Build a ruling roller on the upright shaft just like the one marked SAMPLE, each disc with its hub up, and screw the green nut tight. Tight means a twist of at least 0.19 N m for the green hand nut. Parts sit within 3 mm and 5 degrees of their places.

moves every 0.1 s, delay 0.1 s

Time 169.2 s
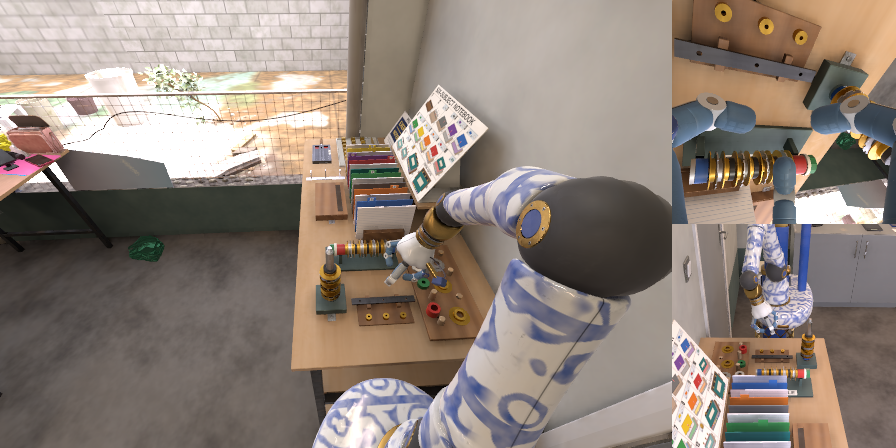C543 R538645356467594504406467512043t500470632i525515632m475515632e550538287

R552514490498505488500
R552514490498505488500
R552514490498505489500
R552514491498506489500
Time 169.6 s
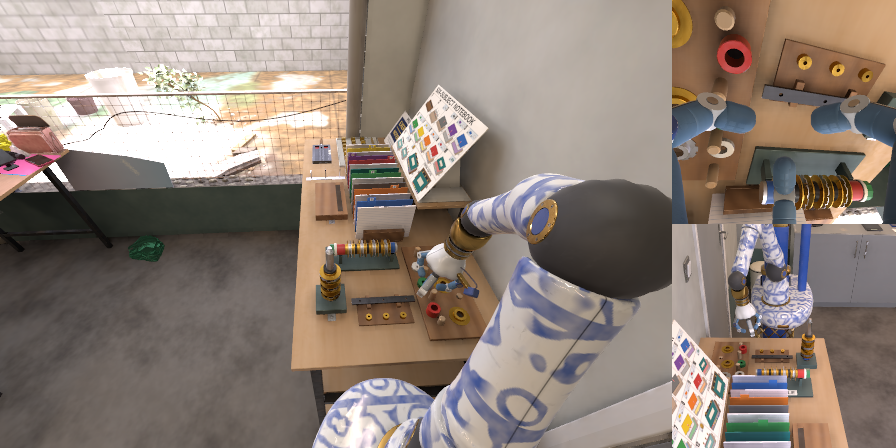C543 R560650352482598503404482519043t500470632i525515632m475515632e552539288

R551518491497506489500
R547524491497505490500
R538534494498504492500
R528541495499503493500
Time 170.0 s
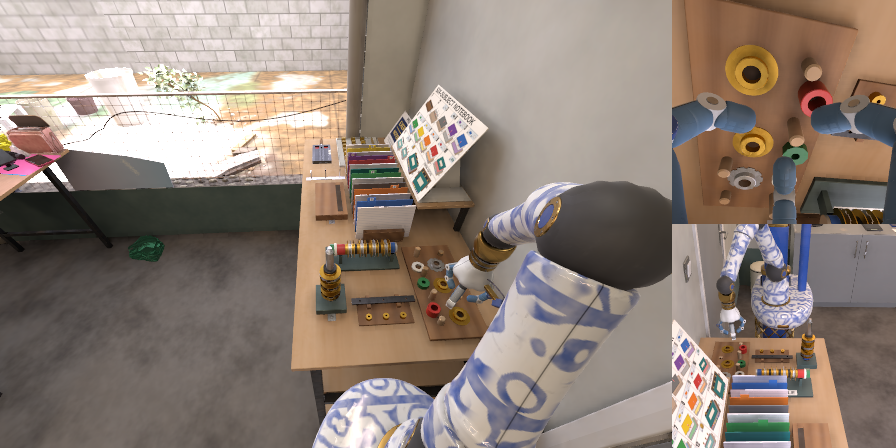C543 R581659348495600501404495527043t500470632i525515632m475515632e558542291

R516538497
R507528499
R502515500
R500506500500500499500
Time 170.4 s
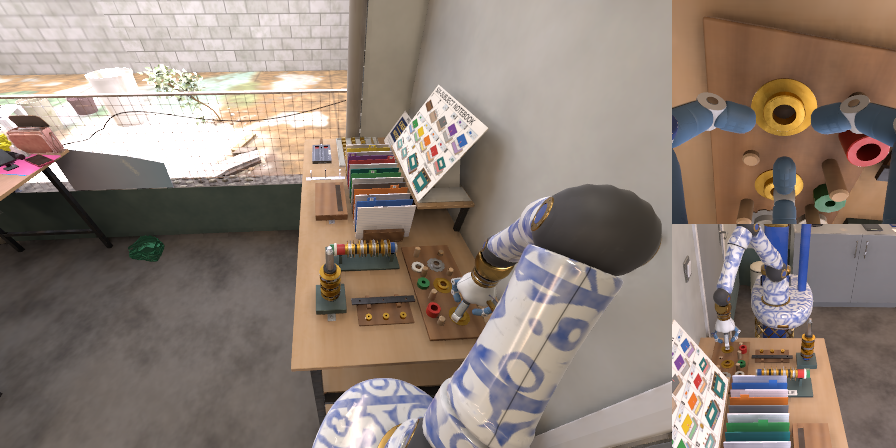C543 R587673347499600500404499529043t500470632i525515632m475515632e564548299

hold
hold
R500506499
R500512499
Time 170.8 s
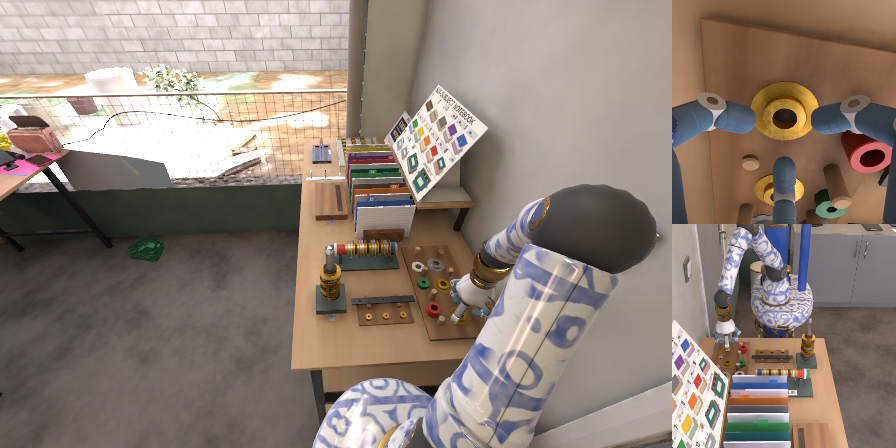C543 R587674347500600500404500529043t500470632i525515632m475515632e564549300

R500515500
R500514500
R500509500
hold
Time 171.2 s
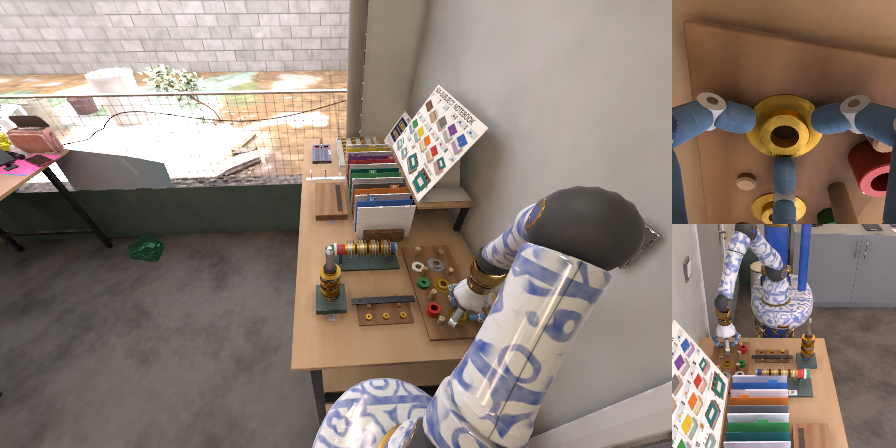C543 R587680347500600500404500528043t500470632i525515632m475515632e566551303

Rm500499500
Rt500502499i497498499m503498499
Rt500504498i492496497m507495497
Rt500507497i489493495m511494495
Rt500509497i488493494m512493494
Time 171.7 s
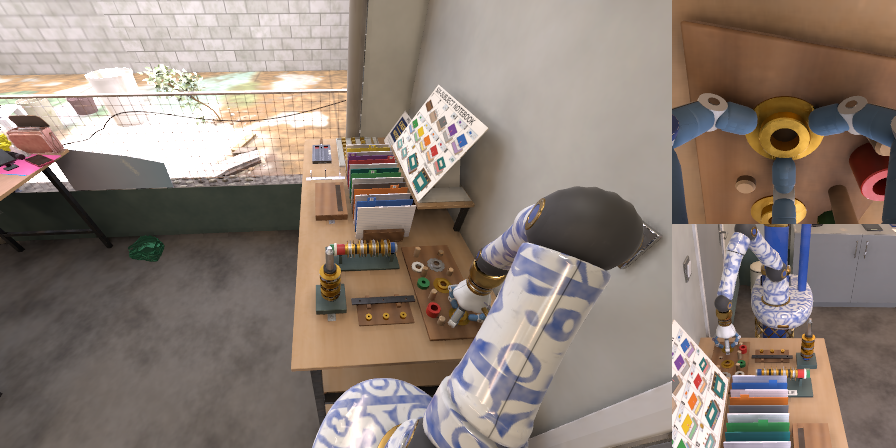C543 R587680347500600500404500528038t500472631i523513631m477513631e566552303

Rm509495496
Rt500508498i490495496m509495496
Ri490495495
Rt500507497
hold
R500499500
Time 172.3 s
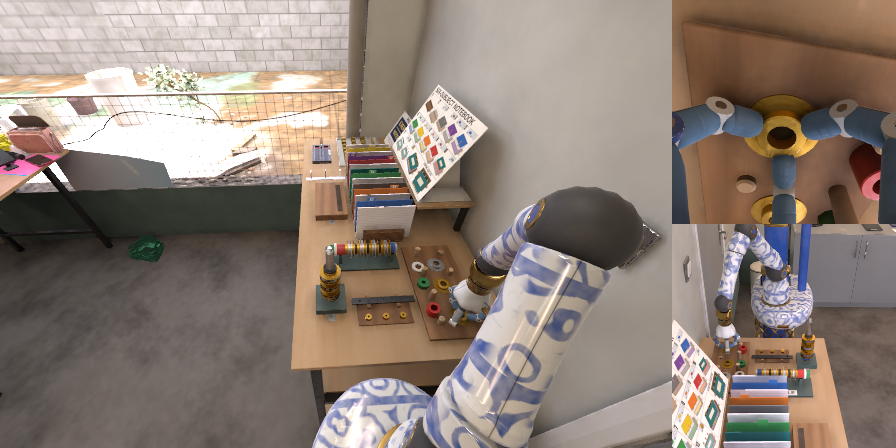C543 R587680347500600500404500528030t500475631i519511631m481511631e566552303

R500492500
R499482500
R498467500
R496454500
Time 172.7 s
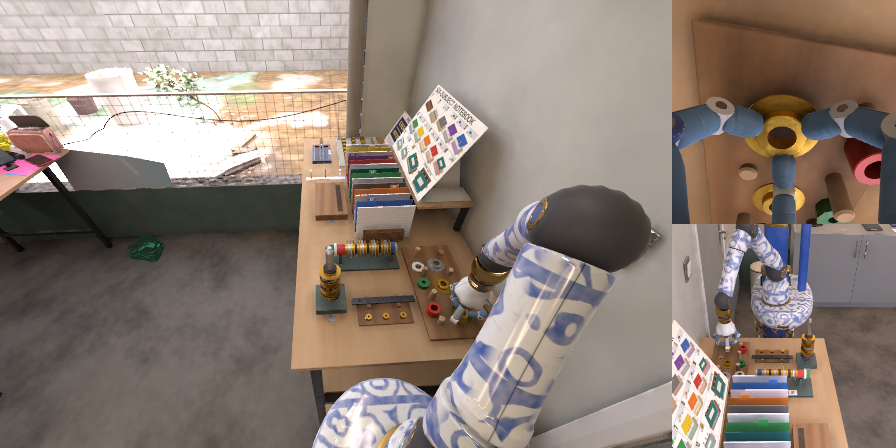C543 R586675347500600500404500529030t500475631i519511631m481511631e565550301

R490447501
R484447503
R476450505
R469453506499501500500
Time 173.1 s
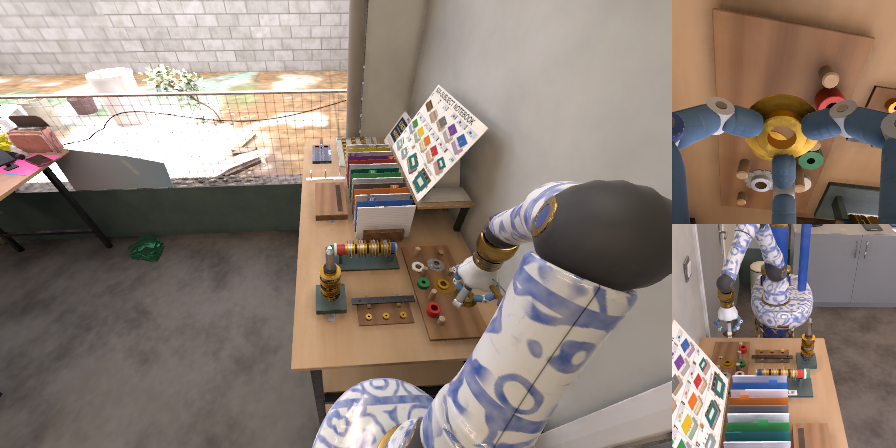C543 R582654348500600500404500529030t500475631i519511631m481511631e556541291

R461458506
R456464507
R451471508500501501500
R449476508
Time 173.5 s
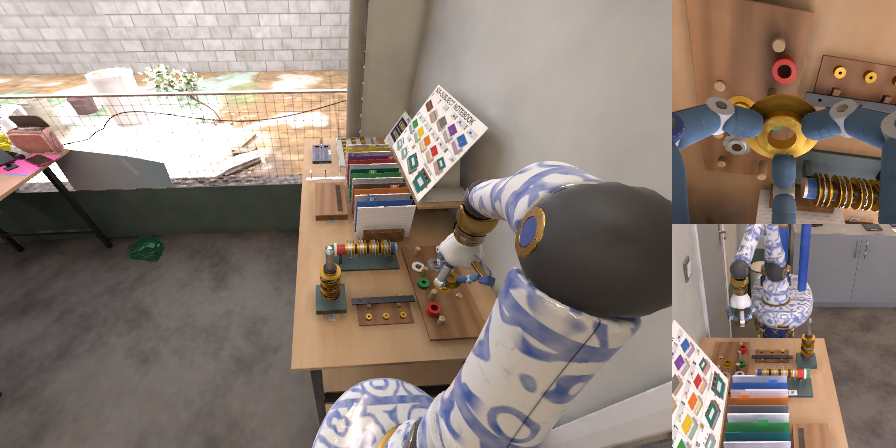C543 R565637350501600500405501530030t500475631i519511631m481511631e546536282

R447478509
R447479509
R447479509499501501500
R447480508
